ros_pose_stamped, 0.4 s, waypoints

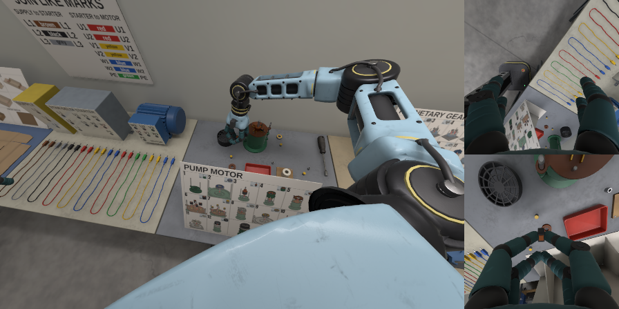R 485 -223 157, -9 15 -98, -83 -56 -1, 4, tips 19 -10 130, 19 10 131, -19 4 131, -19 -6 130. L 399 383 354, 0 0 -100, 100 0 0, 112, tips 19 66 131, 19 -66 131, -19 -66 131, -19 66 131. Base. Head -26 57. Camera 117 -29 686, 48 -24 -84, -43 -90 0
right_pose: {position: {x: 0.4853, y: -0.2229, z: 0.1573}, orientation: {x: -0.881, y: 0.465, z: 0.075, w: 0.045}}
right_gripper: {position: 0.0039}
right_thumb: {thumb_x: 0.0186, thumb_y: -0.0105, thumb_z: 0.1305}
right_index: {index_x: 0.0186, index_y: 0.0096, index_z: 0.1313}
right_middle: {middle_x: -0.0186, middle_y: 0.0040, middle_z: 0.1309}
right_ring: {ring_x: -0.0186, ring_y: -0.0062, ring_z: 0.1304}
left_pose: {position: {x: 0.3986, y: 0.3834, z: 0.3536}, orientation: {x: -0.707, y: -0.707, z: 0.001, w: 0.001}}
left_gripper: {position: 0.1117}
left_thumb: {thumb_x: 0.0186, thumb_y: 0.0661, thumb_z: 0.1310}
left_index: {index_x: 0.0186, index_y: -0.0661, index_z: 0.1310}
left_middle: {middle_x: -0.0186, middle_y: -0.0661, middle_z: 0.1310}
left_ring: {ring_x: -0.0186, ring_y: 0.0661, ring_z: 0.1310}
base: {forward: 0.0000, left: 0.0000, turn_left: 0.000}
head: {pan: -0.450, tilt: 1.000}

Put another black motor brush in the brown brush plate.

right_pose: {position: {x: 0.5030, y: -0.3162, z: 0.1844}, orientation: {x: -0.841, y: 0.534, z: 0.073, w: 0.046}}
right_gripper: {position: 0.0000}
right_thumb: {thumb_x: 0.0186, thumb_y: 0.0052, thumb_z: 0.1229}
right_index: {index_x: 0.0186, index_y: -0.0151, index_z: 0.1172}
right_middle: {middle_x: -0.0186, middle_y: -0.0184, middle_z: 0.1169}
right_ring: {ring_x: -0.0186, ring_y: 0.0147, ring_z: 0.1177}
left_pose: {position: {x: 0.3986, y: 0.3828, z: 0.3539}, orientation: {x: -0.707, y: -0.707, z: 0.001, w: 0.001}}
head: {pan: -0.447, tilt: 1.000}
